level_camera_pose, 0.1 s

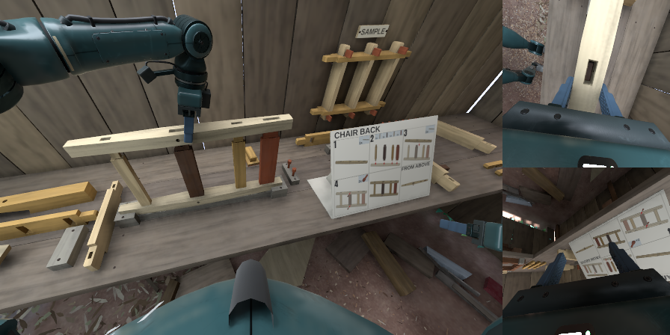R 501 396 217, 17 74 65, -97 0 25, 80. L -163 263 418, -24 97 -6, -22 0 97, 46. Base. Head 0 43. Camera 575, 0 68 73, 100 0 0
R625599304517574565403500525080 L459566354476597494478500597046 B500500500 E500500

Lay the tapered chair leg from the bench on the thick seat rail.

L459567354476597494478500597036
